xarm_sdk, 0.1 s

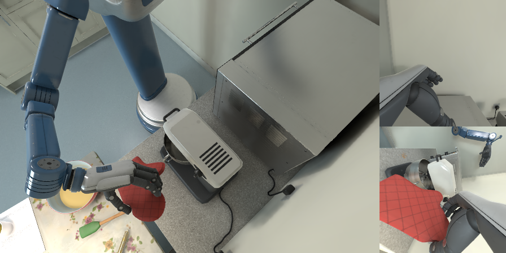R 683 -670 1237, 66 -11 -74, 22 97 5, 93, tips 21 8 176, 30 124 178, 6 120 178, -17 116 173, -39 118 155. L 826 136 1546, 18 -71 -68, -97 0 -26, 136, tips 21 15 175, 30 -148 177, 6 -149 178, -18 -150 173, -40 -147 146. Camera 870 -598 1950, -28 28 -92, 78 62 -5
right.set_servo_cartesian([683.0, -670.3, 1237.0, 176.3, 42.2, 164.7])
right.set_gripper_position(579)
right.move_thumb(20.8, 7.6, 176.5)
right.move_index(30.4, 123.7, 177.9)
right.move_middle(5.9, 119.7, 177.8)
right.move_ring(-17.3, 115.7, 172.6)
right.move_little(-38.7, 118.2, 154.9)
left.set_servo_cartesian([825.6, 136.4, 1546.5, -159.4, -43.1, -104.4])
left.set_gripper_position(850)
left.move_thumb(21.3, 15.4, 175.3)
left.move_index(29.9, -148.4, 177.0)
left.move_middle(5.7, -149.0, 177.9)
left.move_ring(-17.8, -149.9, 172.6)
left.move_little(-39.9, -147.0, 145.9)

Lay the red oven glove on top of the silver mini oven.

right.set_servo_cartesian([694.8, -657.8, 1300.3, 175.6, 42.0, 166.3])
right.set_gripper_position(484)
right.move_thumb(21.2, 12.4, 176.8)
right.move_index(30.1, 120.1, 178.0)
right.move_middle(6.1, 119.4, 177.8)
right.move_ring(-17.3, 115.5, 172.6)
right.move_little(-38.6, 118.0, 154.9)
left.set_servo_cartesian([825.3, 136.7, 1546.7, -159.3, -43.2, -104.5])
